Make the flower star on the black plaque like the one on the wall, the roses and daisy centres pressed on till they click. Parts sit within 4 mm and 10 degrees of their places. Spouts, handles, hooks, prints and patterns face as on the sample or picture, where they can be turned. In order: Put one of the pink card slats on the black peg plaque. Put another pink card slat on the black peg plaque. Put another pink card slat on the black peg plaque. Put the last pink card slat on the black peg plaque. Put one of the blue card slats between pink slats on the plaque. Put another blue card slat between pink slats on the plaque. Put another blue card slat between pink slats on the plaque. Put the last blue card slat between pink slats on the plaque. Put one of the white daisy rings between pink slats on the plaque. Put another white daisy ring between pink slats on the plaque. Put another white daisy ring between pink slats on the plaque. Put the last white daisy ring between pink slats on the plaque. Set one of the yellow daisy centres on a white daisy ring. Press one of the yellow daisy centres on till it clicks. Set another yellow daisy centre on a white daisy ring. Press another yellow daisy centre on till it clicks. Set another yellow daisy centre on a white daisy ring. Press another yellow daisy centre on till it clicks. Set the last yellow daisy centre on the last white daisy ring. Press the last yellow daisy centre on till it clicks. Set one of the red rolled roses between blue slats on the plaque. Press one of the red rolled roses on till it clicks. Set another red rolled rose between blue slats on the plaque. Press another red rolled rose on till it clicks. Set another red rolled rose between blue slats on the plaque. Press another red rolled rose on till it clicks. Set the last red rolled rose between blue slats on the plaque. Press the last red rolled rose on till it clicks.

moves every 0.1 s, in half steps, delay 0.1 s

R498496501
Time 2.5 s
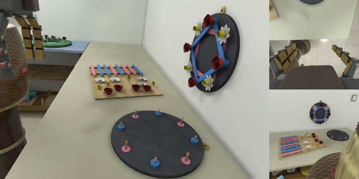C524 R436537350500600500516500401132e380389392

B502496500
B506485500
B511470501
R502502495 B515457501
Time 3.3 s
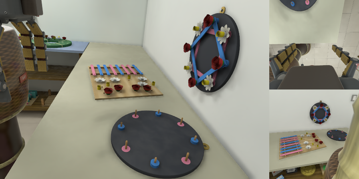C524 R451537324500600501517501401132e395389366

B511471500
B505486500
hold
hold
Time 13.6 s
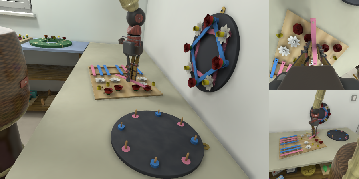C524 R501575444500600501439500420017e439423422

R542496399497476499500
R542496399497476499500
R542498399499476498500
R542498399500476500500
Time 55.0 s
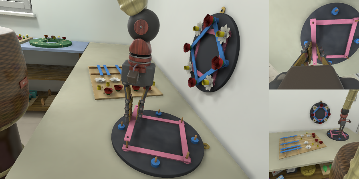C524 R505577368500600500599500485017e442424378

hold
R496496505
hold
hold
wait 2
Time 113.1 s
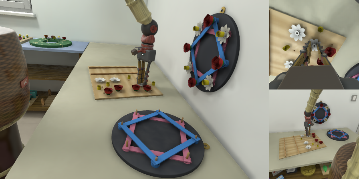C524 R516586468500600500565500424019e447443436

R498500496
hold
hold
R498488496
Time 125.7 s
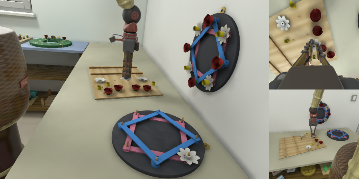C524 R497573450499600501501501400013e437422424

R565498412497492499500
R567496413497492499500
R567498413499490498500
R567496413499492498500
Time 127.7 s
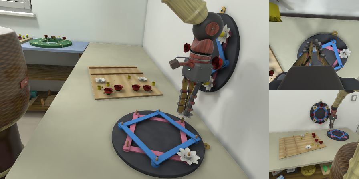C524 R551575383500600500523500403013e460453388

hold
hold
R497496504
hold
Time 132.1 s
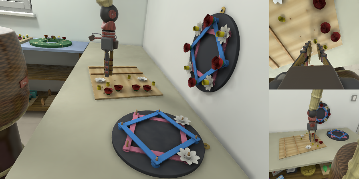C524 R464575461501600499495499400021e420414436

R458518536501504502500
R480514517
R493504504
hold
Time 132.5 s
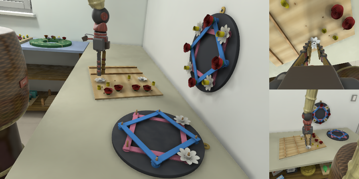C524 R457579468500600499493499400021e418416440

R499496498
hold
hold
hold
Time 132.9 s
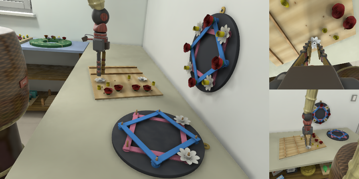C524 R457579468500600500493500400021e419416440

R500496496
hold
R500496496
hold
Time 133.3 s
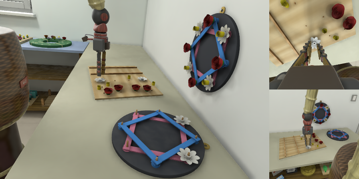C524 R457579467500600500493500400021e419416440

hold
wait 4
R498506496500502500500
R500518496
R498530496
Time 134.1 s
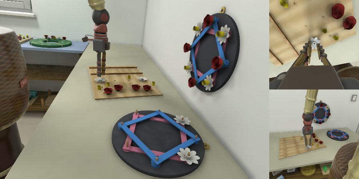C524 R457581467500600500492500400021e420417440

R498534496502500499492
R496524497
R499510498
hold
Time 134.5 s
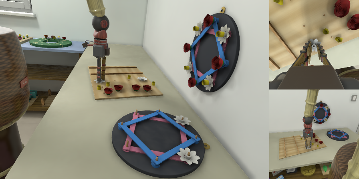C524 R457586467500600500492500400021e422421441

hold
hold
hold
hold
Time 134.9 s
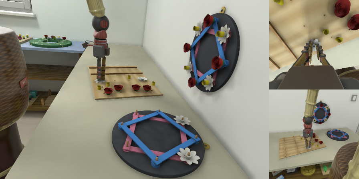C524 R457586467500600500492500400014e422421442

hold
R499490498
R498478496
R502456487
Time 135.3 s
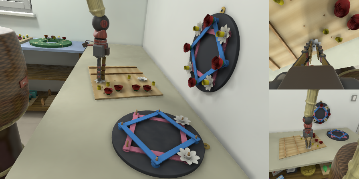C524 R457585467500600500492500400014e421420441

R506440472500498500500
R517444446500496500500
R527460418500494500500
R534478401498492501500
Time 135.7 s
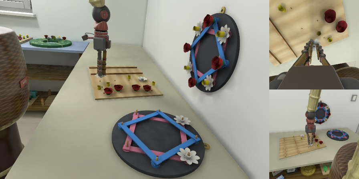C524 R461574457500600501495501400014e420412432

R537490397498492501500
R536496396497492499500
R536496396499492498500
R534496397499492498500
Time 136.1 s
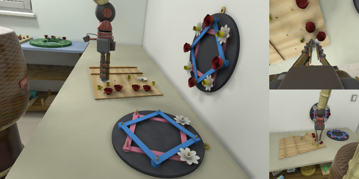C524 R469573435500600501501501400014e424410418

R535498394497492499500
R537498395497492499500
R537498395498492501500
R536498396498492501500
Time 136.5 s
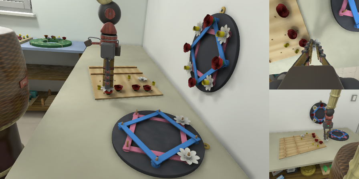C524 R477573413500600501507501400014e429411405

R536498396499492498500
R536498396499492498500
R536496396497494499500
R536498396497494499500
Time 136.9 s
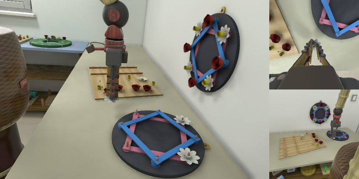C524 R485573391500600501512501401014e432413392

R536498396497492499500
R537498395497492499500
R537498397497492499500
R535498398497492499500
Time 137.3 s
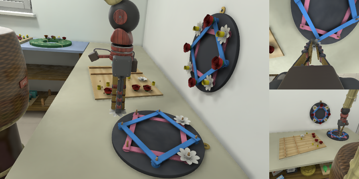C524 R493573369500600501518501402014e435417379

R536496400499492498500
R531498412499494498500
R525502426497494499500
R514506454
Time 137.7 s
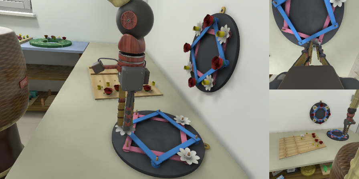C524 R500574350500600501523501403014e437422368

R507508478
Re520508492
hold
R499496503500500500500
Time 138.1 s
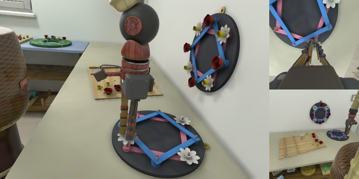C524 R502575347500600500523500403014e439424367

hold
hold
hold
R496496502
R495496503
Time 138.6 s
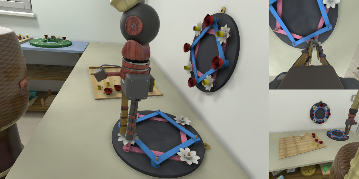C524 R502575347500600500523500403014e439424366

R496496505
hold
hold
R496496502
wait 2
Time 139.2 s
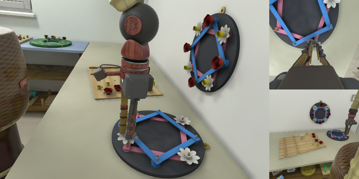C524 R501575347500600500523500403014e439424367

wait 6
R498498501500496500500
R499500498500492500500
R499510498499492498500
R499522498499494498500
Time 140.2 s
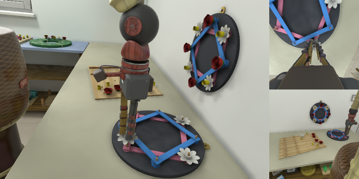C524 R501577347500600500527500404014e439425366

R498530501
R500528500500498500507
R496520502500500500500
R498506501
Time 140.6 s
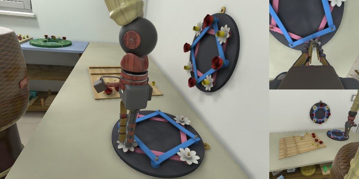C524 R502583347500600500529500404014e441429365

hold
hold
hold
R498498501
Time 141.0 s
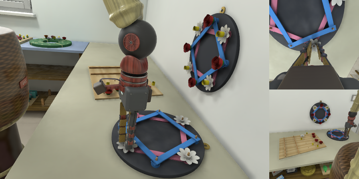C524 R502583347500600500529500404021e441429365

hold
hold
hold
hold
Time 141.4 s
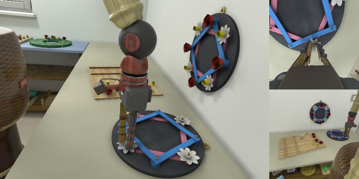C524 R502583347500600500529500404021e441429365

hold
hold
R498498501
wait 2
R498488501
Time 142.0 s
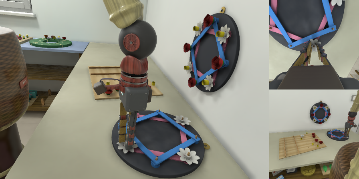C524 R502583347500600500529500404021e441430365

R500476504
R501460520500496500500
R501454540500490500500
R505462570500482500500
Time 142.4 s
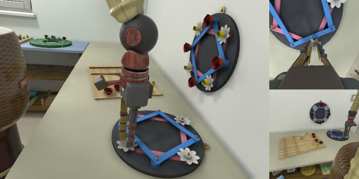C524 R502579348500600500530500405021e440427367

R508480593500478500500
R511492607500474500500
R510496610500472500500
R510496610500474500500
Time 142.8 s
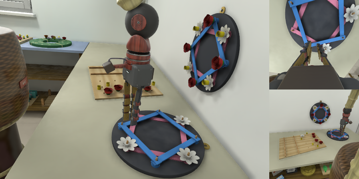C524 R504575369500600500546500411021e441422381

R509496608500474500500
R509496608502474499500
R510496610502472499500
R512496609502472499500
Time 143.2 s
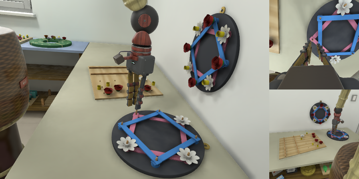C524 R506575392500600499563499422021e442422395

R511496607503474501500
R511498607503474501500
R509498608502474499500
R509498608502474499500
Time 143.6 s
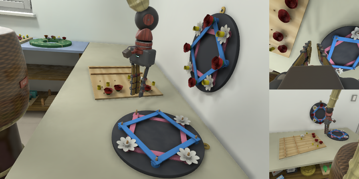C524 R509575413500600500575500434021e443423404

R508496606500474500500
R510496605500472500500
R510496605502472499500
R510496605503474501500
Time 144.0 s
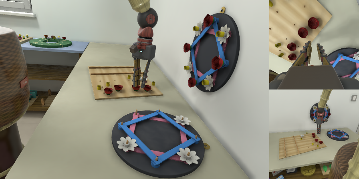C524 R511575439500600499588499453021e443428421

R510496605503474501500
R512496604502474499500
R510496605502474499500
R510496605502474499500
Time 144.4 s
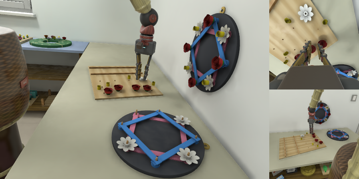C524 R514575462500600499596500471021e443434433

R511498603502474499500
R509508590502476499500
R505516574502480499500
R502516546502488499500
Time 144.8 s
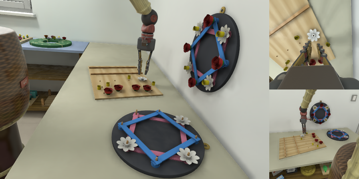C524 R516576483500600499599500489021e443443444

R502510521502494499500
R500502504
hold
hold
